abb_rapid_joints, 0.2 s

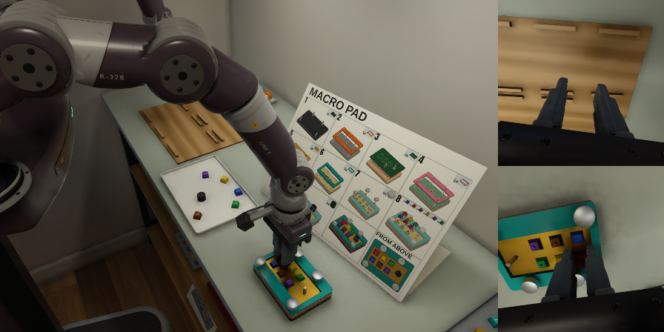R joints 2 59 29 62 1 30 -18, 521 -206 41, -1 0 -100, -26 96 1, 17. L joints 40 43 22 95 0 21 -31, 365 442 120, -1 -1 -100, -15 99 0, 36. Torso joints 867. Base. Camera 321 -674 683, 20 75 -63, 96 -27 -1
T_ROB_R: MoveAbsJ [2.4,59.3,28.8,61.8,0.6,30.5,-18.3], vmax, fine, tool0;
T_ROB_R: g_MoveTo 17.1;
T_ROB_L: MoveAbsJ [39.7,42.8,21.5,94.6,0.1,21.4,-31.3], vmax, fine, tool0;
T_ROB_L: g_MoveTo 35.8;
Set_torso [867.3];
Set_base [0.0,0.0,0.0];

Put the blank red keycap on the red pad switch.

T_ROB_R: MoveAbsJ [2.4,59.7,28.7,61.5,0.6,30.7,-18.2], vmax, fine, tool0;
T_ROB_R: g_MoveTo 13.7;
Set_base [-0.1,-0.1,0.0];
